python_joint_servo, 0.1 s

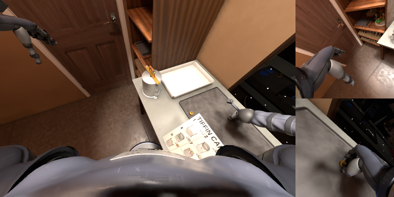R joints 72 85 -125 100 22 -50 126, 347 -584 822, 0 0 -100, 44 -90 0, 11, tips 15 27 124, 16 63 125, 6 44 70, -10 40 63, -21 40 56. L joints 62 77 -30 112 78 -91 28, 480 401 1242, 0 0 -100, -100 0 0, 96, tips 15 12 123, 21 -106 124, 4 -106 125, -13 -107 122, -28 -104 102. Torso joints 789. Base. Camera 117 0 1484, 51 0 -86, 0 -100 0
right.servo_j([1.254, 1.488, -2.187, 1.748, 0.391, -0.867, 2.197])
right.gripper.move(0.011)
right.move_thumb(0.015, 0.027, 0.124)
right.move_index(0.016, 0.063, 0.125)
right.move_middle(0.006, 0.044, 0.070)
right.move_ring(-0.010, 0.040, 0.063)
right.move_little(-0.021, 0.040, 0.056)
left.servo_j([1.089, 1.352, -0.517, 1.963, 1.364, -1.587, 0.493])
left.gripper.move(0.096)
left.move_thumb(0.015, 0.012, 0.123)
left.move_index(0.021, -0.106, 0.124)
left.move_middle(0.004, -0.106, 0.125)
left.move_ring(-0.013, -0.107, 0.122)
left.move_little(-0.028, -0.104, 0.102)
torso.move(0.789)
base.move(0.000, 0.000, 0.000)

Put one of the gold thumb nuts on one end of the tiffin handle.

right.servo_j([1.255, 1.490, -2.185, 1.750, 0.392, -0.869, 2.193])
right.gripper.move(0.000)
right.move_thumb(0.016, 0.038, 0.122)
right.move_index(0.017, 0.052, 0.122)
right.move_middle(0.006, 0.044, 0.068)
right.move_ring(-0.010, 0.040, 0.060)
right.move_little(-0.021, 0.040, 0.055)
